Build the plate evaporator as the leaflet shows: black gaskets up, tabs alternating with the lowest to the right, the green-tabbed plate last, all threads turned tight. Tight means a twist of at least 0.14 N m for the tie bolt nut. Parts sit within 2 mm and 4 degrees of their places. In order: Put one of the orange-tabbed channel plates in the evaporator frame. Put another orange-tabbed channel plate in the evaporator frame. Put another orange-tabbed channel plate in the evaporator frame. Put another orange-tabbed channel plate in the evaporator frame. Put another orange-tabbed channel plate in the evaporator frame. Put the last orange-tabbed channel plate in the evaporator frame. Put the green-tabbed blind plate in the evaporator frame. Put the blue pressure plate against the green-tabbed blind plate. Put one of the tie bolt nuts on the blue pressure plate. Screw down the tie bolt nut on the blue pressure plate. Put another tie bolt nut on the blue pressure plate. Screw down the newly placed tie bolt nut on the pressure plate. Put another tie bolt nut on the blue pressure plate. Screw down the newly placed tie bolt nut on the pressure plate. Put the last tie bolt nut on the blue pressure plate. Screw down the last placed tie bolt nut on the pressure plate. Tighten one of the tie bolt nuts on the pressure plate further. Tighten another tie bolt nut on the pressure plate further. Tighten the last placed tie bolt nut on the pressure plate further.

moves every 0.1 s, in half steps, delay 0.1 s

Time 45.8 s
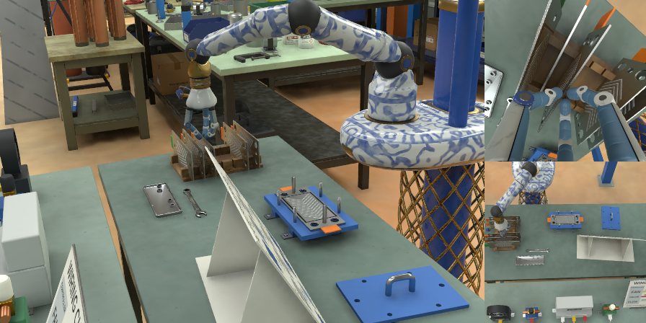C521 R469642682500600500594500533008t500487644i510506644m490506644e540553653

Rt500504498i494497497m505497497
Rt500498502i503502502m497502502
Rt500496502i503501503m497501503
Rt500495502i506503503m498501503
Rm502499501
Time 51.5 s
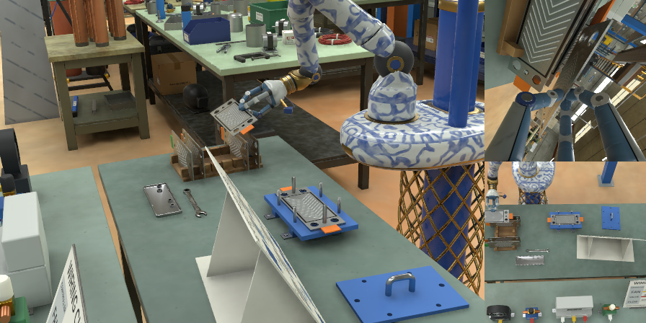C521 R499630710411534468468406489000t500489644i507503643m498502645e548534698

R500520486
R499526487
R500528494
R500530500
R500528500
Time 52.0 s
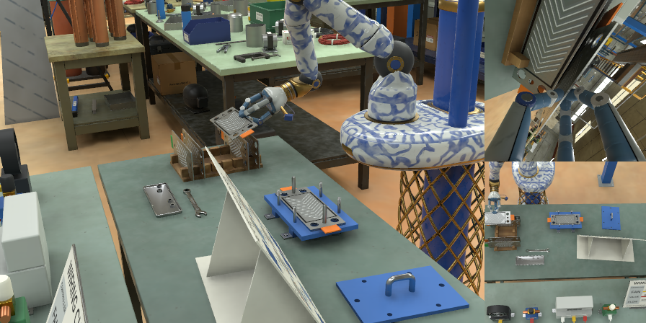C521 R499636708411534468468406489000t500489644i507503643m497502645e545539699

R500518500
R500508500
hold
hold
R500500500500500500500
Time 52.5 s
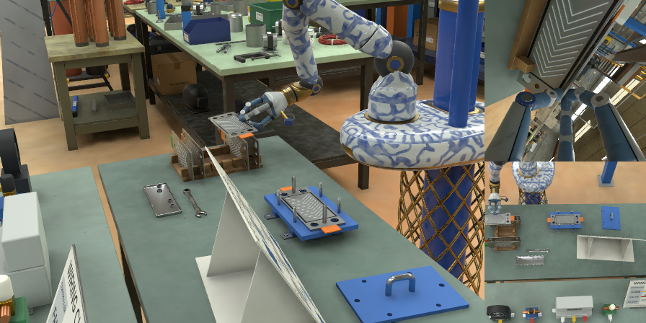C521 R499639708411533468469406489000t500488644i507503643m498503645e542543700

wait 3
Rt500519488i478488483m524485478
Rt500512494i486493491m513491488
Rt500501500i500500501m497500499
Rt500496502i508504504m488504502
Rt500496502m488504502
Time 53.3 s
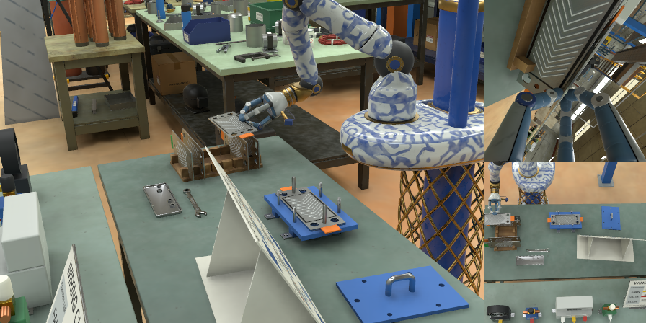C521 R499639708411533468469405489002t500488645i507504644m495504645e542543701

Rt500496502
R504500502i503502501m496502501
R515502505500500497500
R525500509
R528492509501500499500t500500499
